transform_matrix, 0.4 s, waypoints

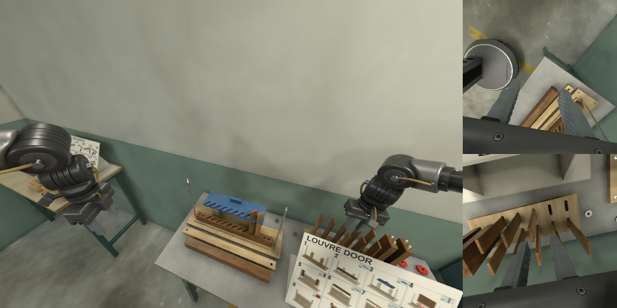R 423 -516 263, 1 1 -100, 46 89 1, 28. L 459 350 385, 0 0 -100, 100 -9 0, 52. Base. Camera 137 -10 836, 82 -9 -56, -11 -99 0
right matrix: -0.887 0.462 0.006 0.423 0.462 0.887 0.008 -0.516 -0.001 0.010 -1.000 0.263; gripper: 0.028
left matrix: 0.086 0.996 0.000 0.459 0.996 -0.086 0.000 0.350 0.000 0.000 -1.000 0.385; gripper: 0.052
base: 0.000 0.000 0.000

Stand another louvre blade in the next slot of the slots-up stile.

right matrix: -0.891 0.453 0.006 0.415 0.453 0.891 0.004 -0.531 -0.004 0.006 -1.000 0.227
left matrix: 0.086 0.996 0.000 0.460 0.996 -0.086 0.000 0.351 0.000 0.000 -1.000 0.384
